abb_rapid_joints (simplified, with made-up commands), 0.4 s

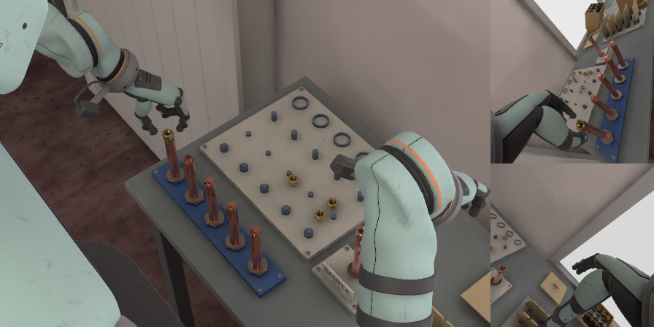R joints 31 13 -18 121 62 -142 86, 449 -130 269, 0 0 -100, 100 0 0, 81, tips 13 -10 103, 18 89 104, 3 90 105. L joints 22 86 -58 123 48 -31 44, 347 313 127, 0 0 -100, -86 51 0, 16, tips 13 -19 104, 13 -60 105, 5 -36 62. Torso joints 377. Base. Camera 2 -404 998, 35 52 -78, 80 -61 -4
T_ROB_R: MoveAbsJ [30.9,13.0,-18.1,120.7,62.0,-141.9,85.8], v10, fine, tool0;
T_ROB_R: g_MoveTo 80.6;
T_ROB_R: Set_thumb [12.6,-10.3,103.3];
T_ROB_R: Set_index [17.8,89.0,104.3];
T_ROB_R: Set_middle [3.4,89.6,105.3];
T_ROB_L: MoveAbsJ [21.7,86.0,-57.7,122.6,48.3,-30.8,43.8], v10, fine, tool0;
T_ROB_L: g_MoveTo 16.4;
T_ROB_L: Set_thumb [12.6,-19.3,104.1];
T_ROB_L: Set_index [12.8,-60.0,105.2];
T_ROB_L: Set_middle [5.1,-36.5,61.7];
Set_torso [376.6];
Set_base [0.0,0.0,0.0];

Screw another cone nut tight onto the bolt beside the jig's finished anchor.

T_ROB_R: MoveAbsJ [31.0,13.0,-18.1,120.6,61.9,-141.7,85.7], v10, fine, tool0;
T_ROB_L: MoveAbsJ [27.4,82.5,-57.6,122.5,53.4,-38.2,46.1], v100, fine, tool0;
T_ROB_L: g_MoveTo 16.3;
T_ROB_L: Set_thumb [12.4,-19.2,104.1];
T_ROB_L: Set_index [12.5,-60.2,104.8];
T_ROB_L: Set_middle [4.9,-36.6,62.3];
